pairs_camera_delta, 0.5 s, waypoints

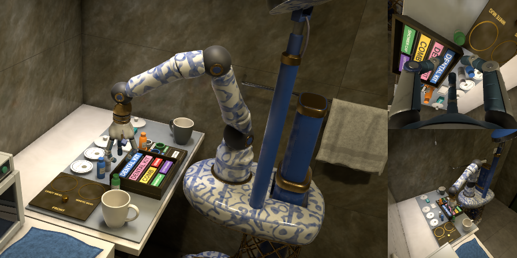R -262 99 1470, -11 86 50, -95 -23 19, 38, tips 0 -27 146, 23 14 146, -23 13 146. Base. Camera 1798, 11 -87 -48

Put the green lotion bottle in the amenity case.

position x=-13 y=+43 z=-24 rotation rx=-0.1 ry=+0.4 rz=-0.1 grip=-1 thumb thumb_x=+0 thumb_y=+0 thumb_z=+0 index index_x=+0 index_y=+0 index_z=+0 middle middle_x=+0 middle_y=+0 middle_z=+0 | base forward=+0 left=+0 turn_left=+0.0
